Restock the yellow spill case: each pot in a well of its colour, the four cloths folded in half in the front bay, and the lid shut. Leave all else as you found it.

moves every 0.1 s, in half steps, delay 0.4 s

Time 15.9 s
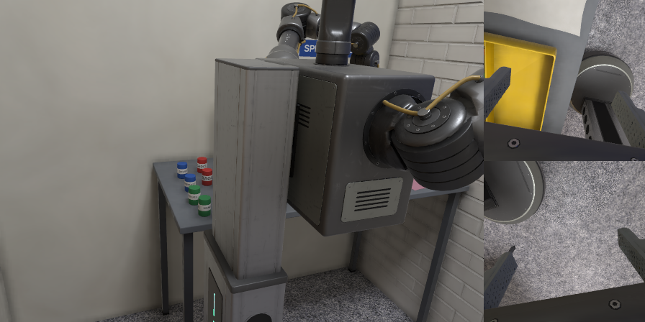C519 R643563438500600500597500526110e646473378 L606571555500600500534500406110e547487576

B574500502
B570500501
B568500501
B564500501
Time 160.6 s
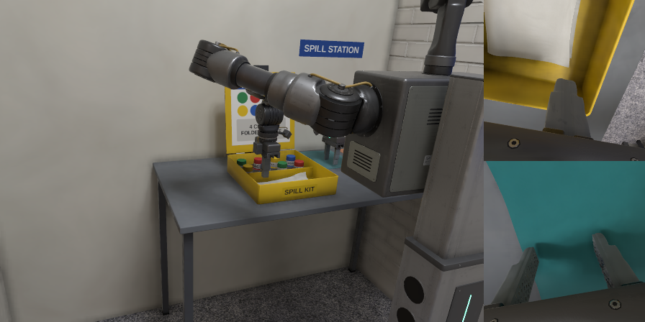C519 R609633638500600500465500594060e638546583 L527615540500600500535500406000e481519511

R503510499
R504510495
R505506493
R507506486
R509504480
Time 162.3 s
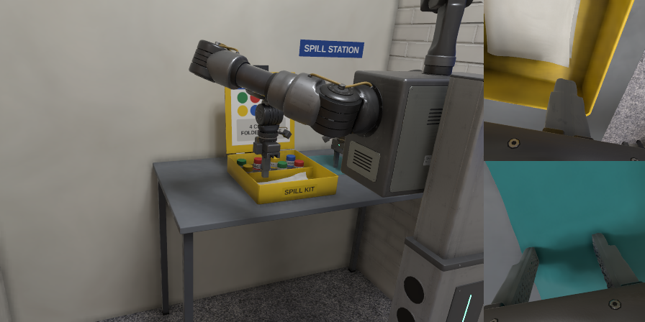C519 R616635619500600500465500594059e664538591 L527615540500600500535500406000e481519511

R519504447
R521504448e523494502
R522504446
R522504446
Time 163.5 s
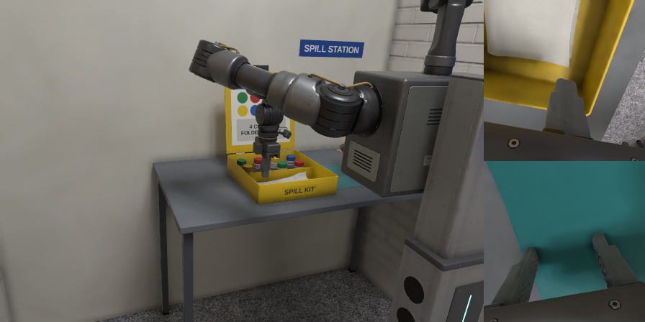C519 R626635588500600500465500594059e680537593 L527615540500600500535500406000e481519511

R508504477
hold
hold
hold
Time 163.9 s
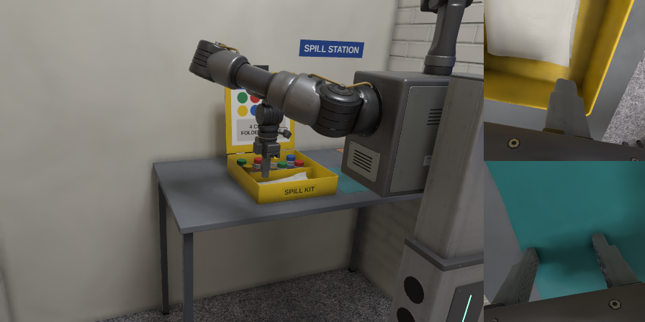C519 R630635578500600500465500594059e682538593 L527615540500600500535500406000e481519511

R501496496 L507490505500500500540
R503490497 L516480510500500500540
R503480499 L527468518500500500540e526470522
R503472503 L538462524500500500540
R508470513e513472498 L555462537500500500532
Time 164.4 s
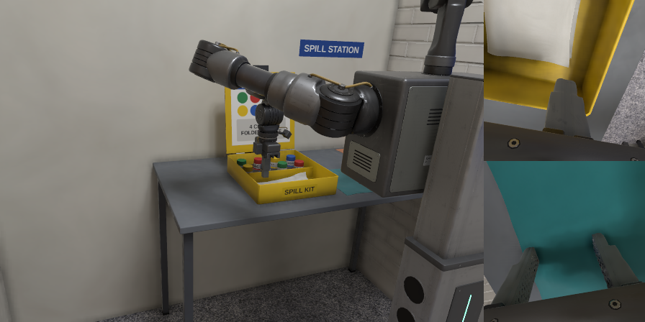C519 R631635576500600500465500594059e682539593 L527615540500600500535500406000e481519511

R516476521e526474499 L569468544
R518482526e526480499 L580480550
R520488526e524486498 L586492550
R520492528 L590498552
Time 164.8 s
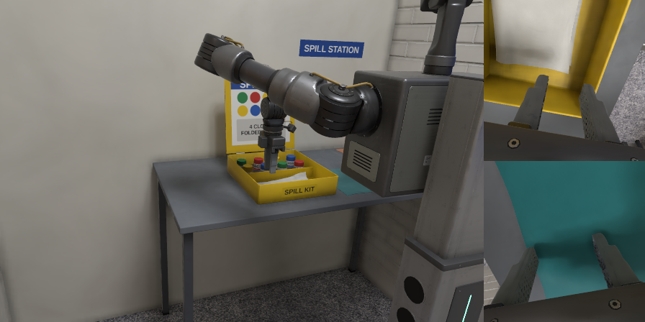C519 R631632575500600500465500594060e683536593 L532609544500600500535500406042e485514514

R520496528 L588502551
R521492531 L586500550
R523492532 L586500550
R523494532 L588498551e589500543
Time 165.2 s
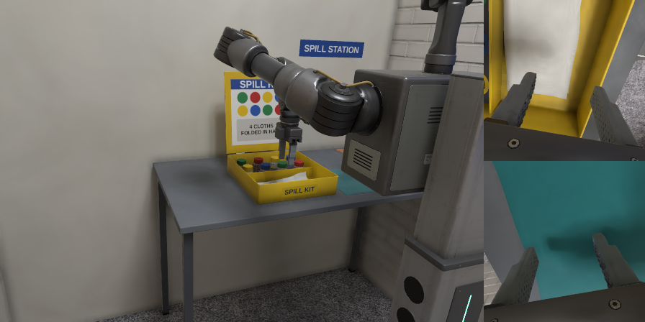C519 R635627580500600500465500594060e687531592 L548604553500600500535500406060e499510527

R523494532 L588500551e591500537
R521494531 L588500551
R521494531 L588500551
R518498526 L584502550
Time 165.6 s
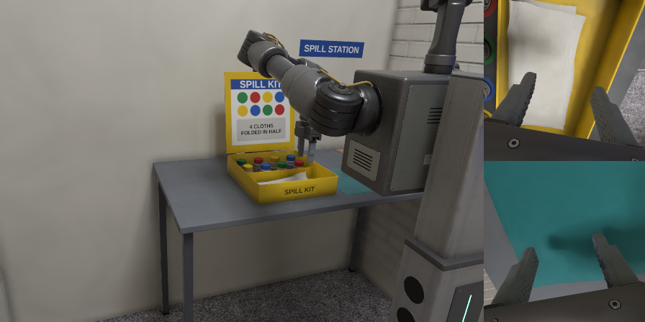C519 R639626587500600500465500594060e693530592 L566605564500600499535499406060e516511539

R517502523 L579508546
R514506520 L567522539
R513510517 L549540528
R510514514 L530554517
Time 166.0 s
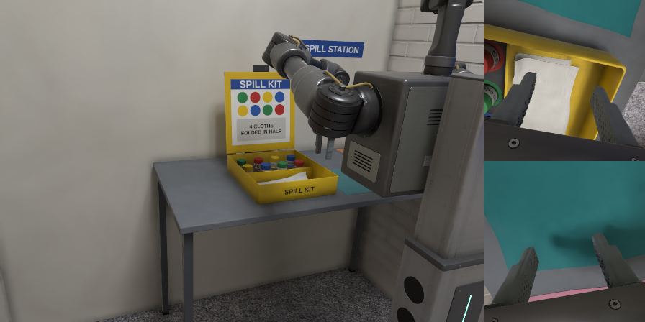C519 R644625593500600500465500594060e698530591 L585604574500600499535499406060e536512546

R505518510 L516562508e526538510
R502520505 L507566505
R502522501 L506566502
R501522498 L504564501
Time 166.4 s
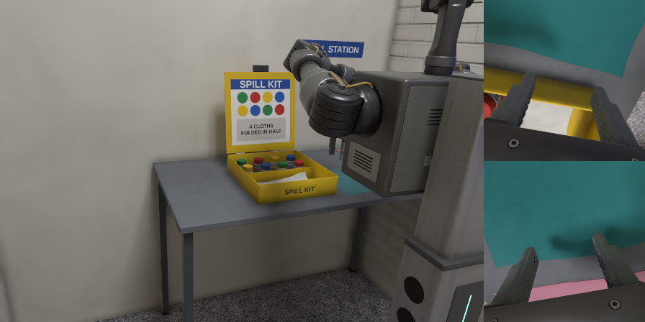C519 R647626597500600500465500594060e701530590 L600609582500600499535499406060e552518549

R498520499 L504560499
R498516499 L504548501
R500512500 L502534501
R500506500 L500518500
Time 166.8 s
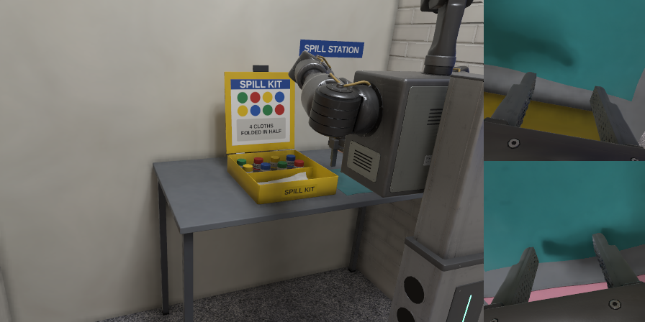C519 R648630599500600500465500594060e701533590 L602623583500600499535499406060e557527551

R500502500
hold
L500498500
hold
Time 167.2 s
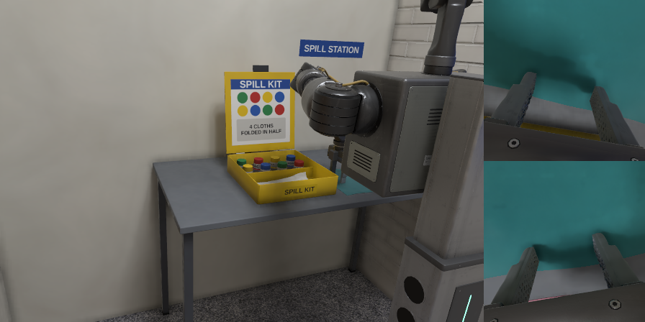C519 R648634599500600500465500594060e701536591 L603633584500600500535499406060e559534552

R500502500 L500502500
R499504502 L500506500
R497506501 L499510502
R497506501 L497508501
R500504500 L498506499
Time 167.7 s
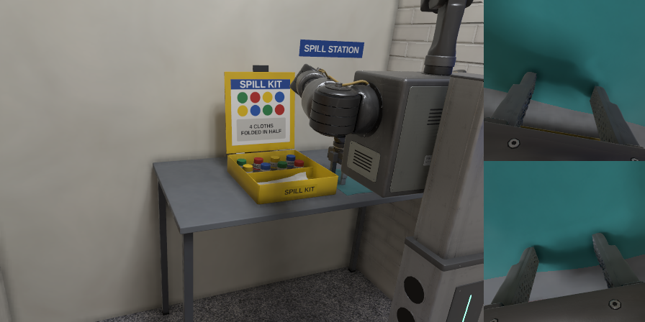C519 R648634599500600500465500594060e701536591 L603634584500600500535500406060e559535552

R500502500
Re496492501
hold
hold
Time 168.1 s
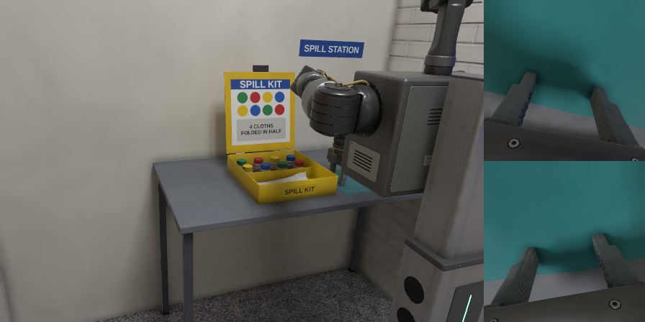C519 R648635599500600500465500594060e700537591 L603635584500600500535500406060e559536552

R500502500500500500497 L500502500500500500497
R500502500500500500496 L500502500499500502496
R500502500500500500508
R500502500500500500497 L500502500500500500497
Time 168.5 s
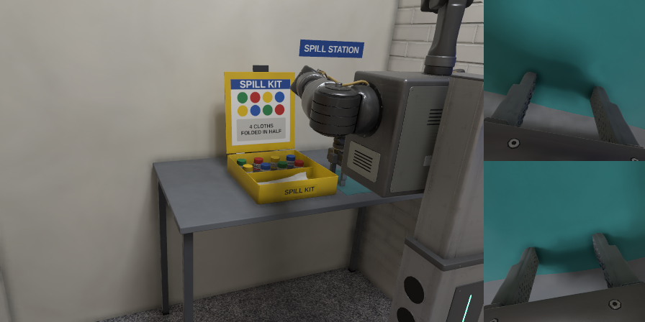C519 R648635599500600500465500594060e700536591 L603635584500600500535500406060e559536552

hold
R500502500500500500497 L500502500500500500497
hold
R500502500500500500497 L500502500500500500497
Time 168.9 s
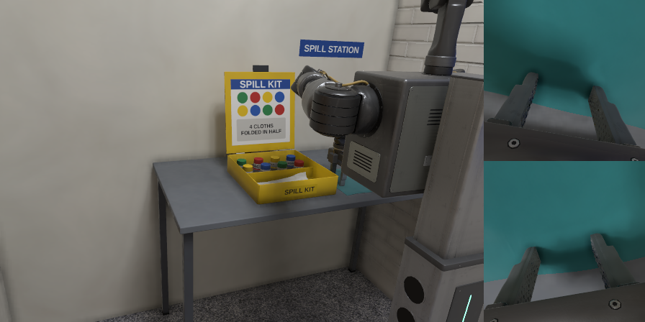C519 R648635599500600500465500594056e700536591 L603635584500600500535500406053e560536552

hold
R500502500500500500497 L500502500500500500497
hold
R500502500500500500497 L500502500500500500497
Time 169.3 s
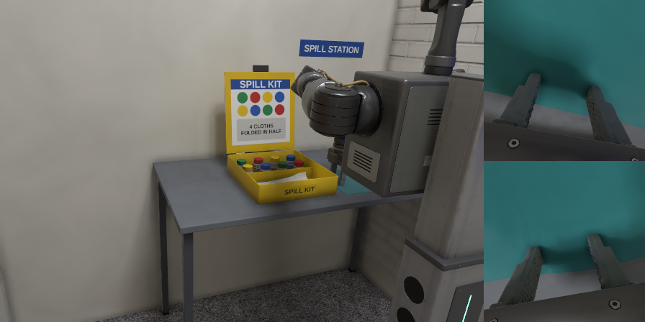C519 R648635599500600500465500594048e700536591 L603635584500600500535500406048e560536552

hold
R500502500500500500497 L500502500500500500497
hold
R500502500500500500497 L500502500500500500497
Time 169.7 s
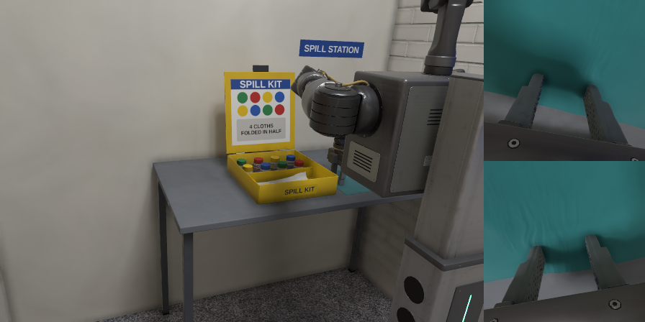C519 R648635599500600500465500594042e700536591 L603635584500600500535500406042e559536552

hold
R500502500500498500497 L500502500500500500497
hold
R500502500500500500497 L500502500500500500497
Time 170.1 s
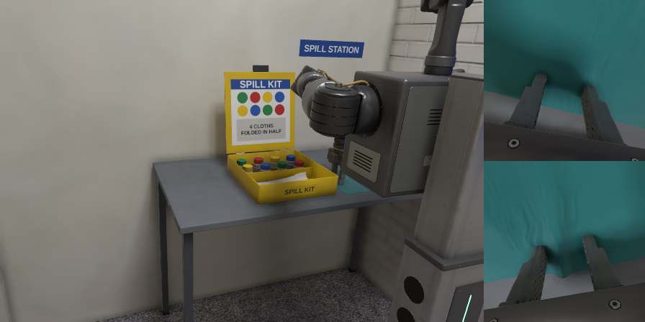C519 R648635599500600500465500594037e700536591 L603635584500600500535500406037e559536552

hold
R498502499500500500497 L500502500500500500497
hold
R500502500500500500497 L500502500500500500497
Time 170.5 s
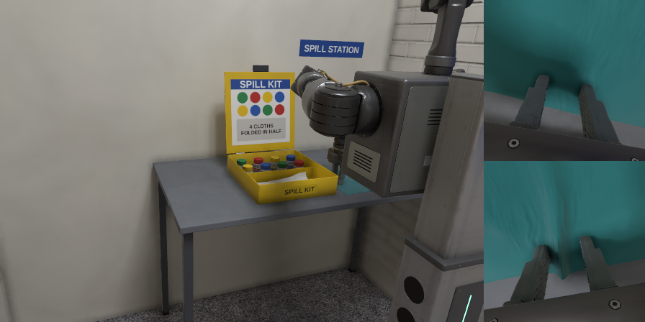C519 R648635599500600500465500594032e700536591 L603635584500600500535500406031e559536552

hold
R499502502499500502497 L499502502500500500497
hold
R500502500500500500497 L500502500500500500497
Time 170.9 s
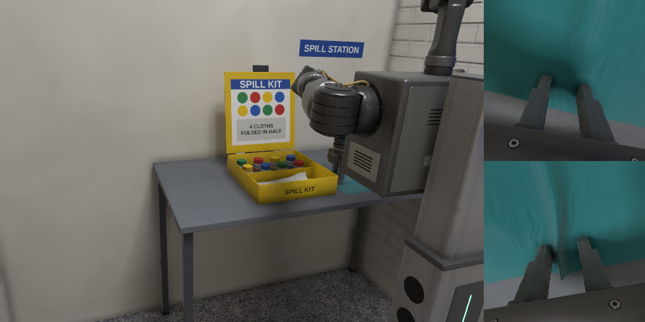C519 R648635599500600500465500594026e699536591 L603635584500600500535500406026e559536552

hold
R498502499500500500497 L500502500500500500497
hold
R500502500500500500497 L500502500500500500497
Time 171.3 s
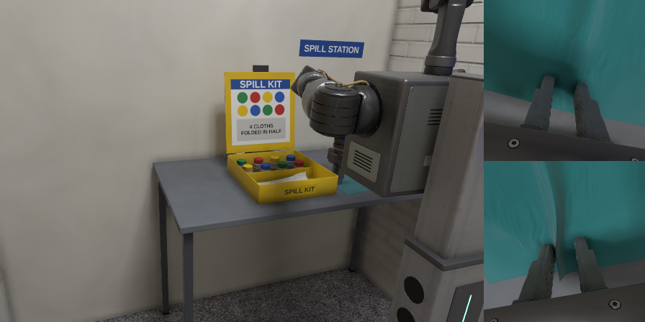C519 R648635599500600500465500594021e700536591 L603635584500600500535500406020e560536552

hold
R499502502500500500497 L500502500500500500497
hold
R500502500500500500497 L500502500500500500497
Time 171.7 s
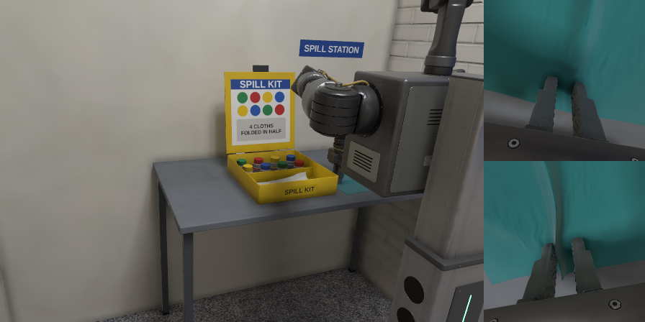C519 R648635599500600500465500594015e700536591 L603635584499600500535500406015e560536552

hold
R498502499500498500497 L500502500501500498497
hold
R499502502500500500497
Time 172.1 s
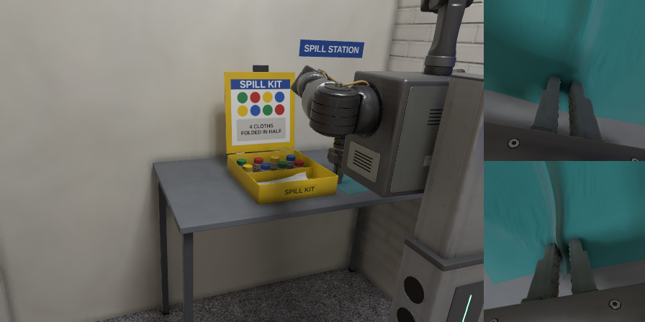C519 R648635599500600500465500594009e700536591 L603635584499600500535500406008e560536552

hold
hold
hold
hold
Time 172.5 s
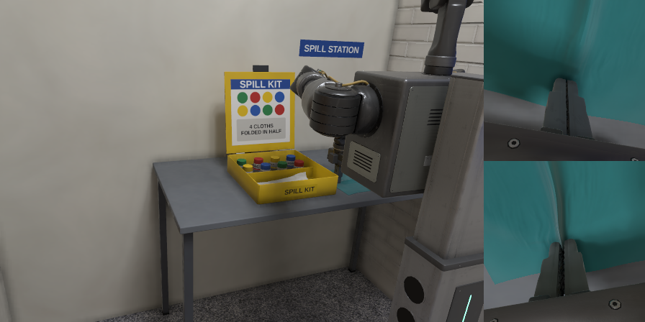C519 R648635599500600500465500594002e700536591 L603635584500600500535500406000e559536552

R497502501500500500508
hold
hold
hold
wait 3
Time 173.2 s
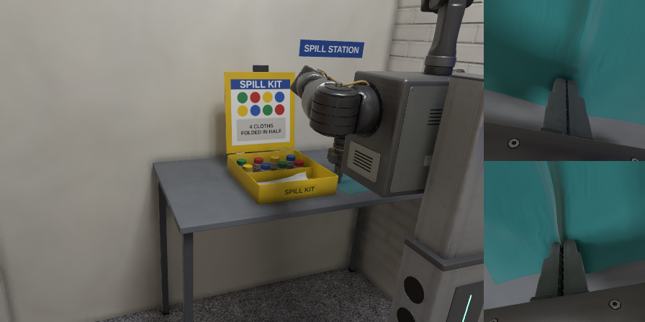C519 R648635599501600500465500594002e699536591 L603635584500600500535500406000e559536552

hold
R499502502501500503505
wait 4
R497494501 L499494502
R497484501 L497486501
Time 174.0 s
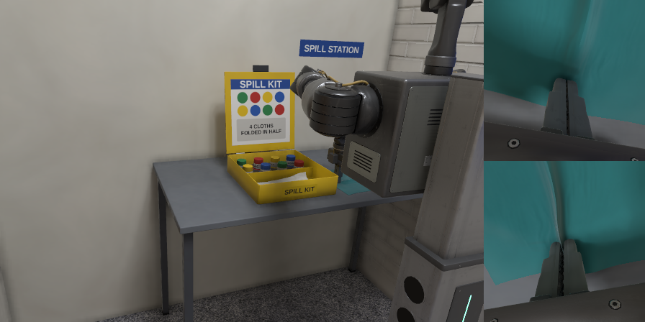C519 R648635599500600500465500594002e700536591 L603635584500600500535500406000e559536552

R499476502 L497478501
R500472500 L500474500
R498472499 L500474500
R500476500 L500478500
R500486500
L500496500
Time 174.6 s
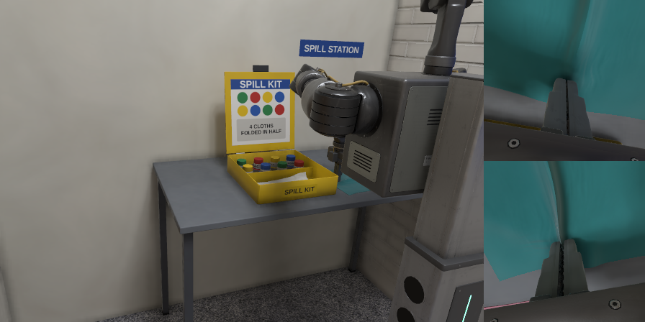C519 R648633599499600500465499594002e701534590 L603633584500600500535500406000e558535552

hold
hold
L500500500500500500540
L500500500500500500540
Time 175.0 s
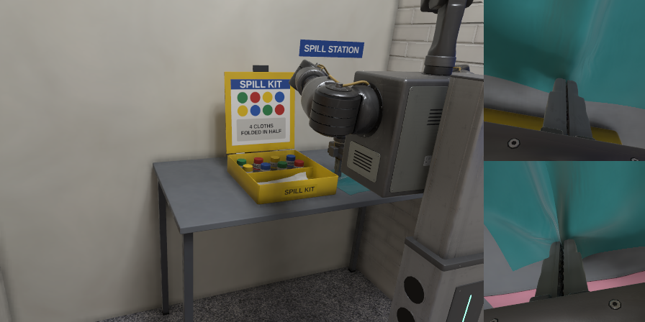C519 R648628599499600500465499594002e701531590 L603629584500600500535500406000e558532552

L500500500500500500540
L500500500500500500540
L500500500500500500540
L500500500500500500527
hold
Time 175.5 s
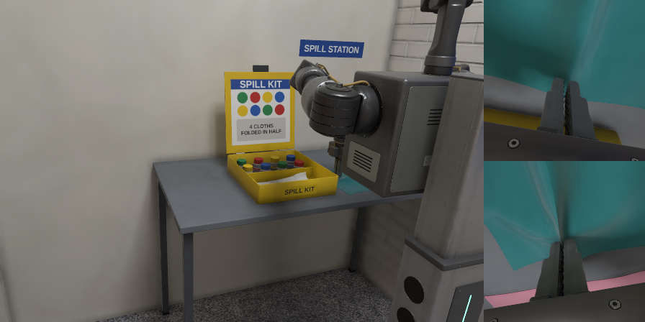C519 R648628599499600500465500594002e701531590 L603629584500600500535500406011e558532552

hold
hold
hold
L499510497
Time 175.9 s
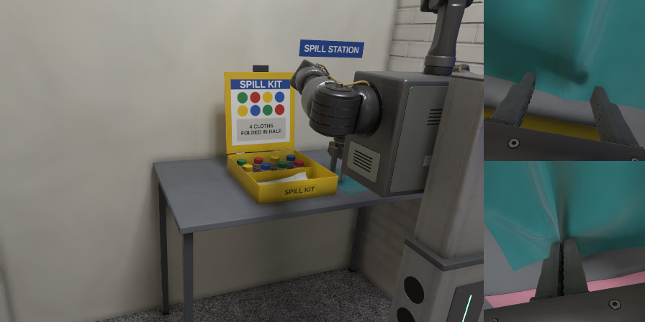C519 R648628599499600500465500594002e701531590 L603629584500600500535500406060e558532552

L499520497
L499524497
L501522498e510510502
L501518498
L500512500500500500500
L498512499
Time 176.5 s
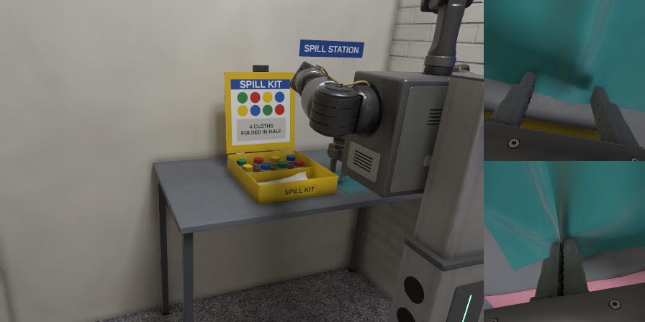C519 R648628599499600500465500594002e701531590 L603631584500600500535500406060e558533552

L499508502
hold
hold
hold
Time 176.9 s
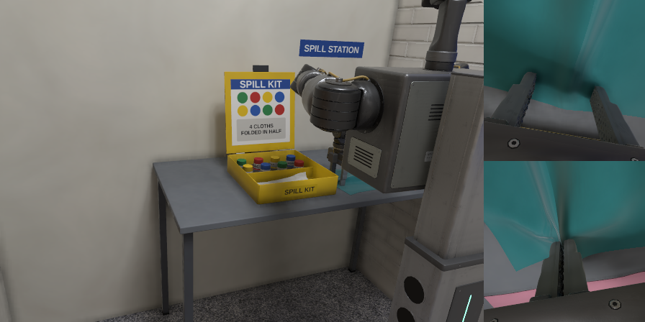C519 R648628599499600500465500594002e701530590 L603635584500600500535500406060e559535552

L501504498500500500497
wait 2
L500504500500500500497
hold
L500504500500500500497
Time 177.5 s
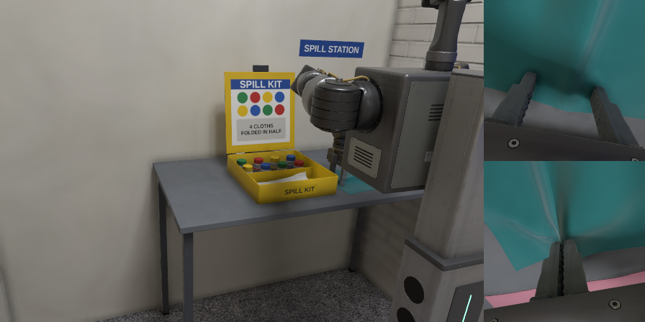C519 R648628599499600500465499594002e701530590 L603635584500600500535500406060e559536552

hold
L500502500500500500497
hold
L500504500500500500497
